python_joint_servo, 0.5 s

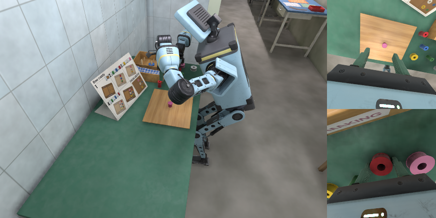R joints 131 58 -120 136 80 -71 78, 352 -241 17, -1 2 -100, -1 -100 -2, 60. L joints 140 62 -77 122 115 -111 66, 382 286 283, 0 1 -100, 1 -100 -1, 65. Torso joints 372. Base. Camera 182 1233 912, 14 -72 -68, -97 -22 3
right.servo_j([2.284, 1.018, -2.095, 2.377, 1.400, -1.239, 1.364])
right.gripper.move(0.060)
left.servo_j([2.439, 1.079, -1.341, 2.124, 2.012, -1.931, 1.156])
left.gripper.move(0.065)
torso.move(0.372)
base.move(0.000, 0.000, 0.000)

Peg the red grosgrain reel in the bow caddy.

right.servo_j([2.289, 1.020, -2.091, 2.380, 1.407, -1.243, 1.363])
right.gripper.move(0.049)
